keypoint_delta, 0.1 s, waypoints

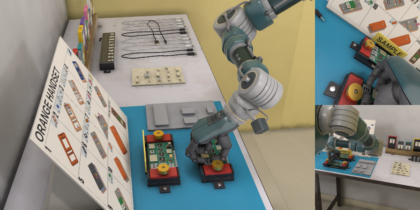R 104 595 669, -1 100 0, -100 -1 2, 5, tips 17 32 106, 18 60 108, 6 44 71, -10 41 63, -21 39 57. Base. Camera 616, -1 54 84, 100 2 0

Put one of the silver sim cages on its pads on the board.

R500500500495501500504501500t500501499i500498499m500500500r500500500l500500500 B500500500
